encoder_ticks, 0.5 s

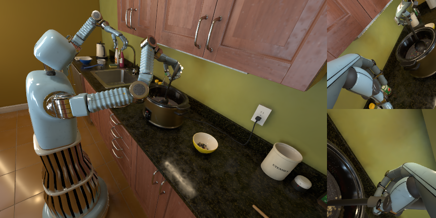R joints 95 41 -30 77 30 -113 16, 652 -205 344, -10 -43 -90, 99 -11 -6, 12, tips 17 74 126, 25 106 127, 7 99 126, -11 97 122, -27 100 105. L joints 100 82 -40 64 113 -96 -24, 530 312 419, 0 0 -100, -71 71 0, 46, tips 16 -58 127, 25 -120 127, 6 -121 127, -11 -121 123, -27 -124 106. Torso joints 369. Camera 25 -849 652, 58 63 -52, 78 -61 13
3128,2518,1706,2923,2386,760,2234,12,17,74,126,25,106,127,7,99,126,-11,97,122,-27,100,105,3183,2976,1597,2771,3333,955,1775,46,16,-58,127,25,-120,127,6,-121,127,-11,-121,123,-27,-124,106,369

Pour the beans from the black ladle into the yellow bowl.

3185,2521,1490,2971,2373,738,2232,0,19,87,122,23,90,122,7,98,125,-11,96,122,-28,100,106,3179,2977,1597,2775,3335,958,1775,46,16,-58,127,25,-120,127,6,-121,127,-11,-121,123,-27,-124,106,371
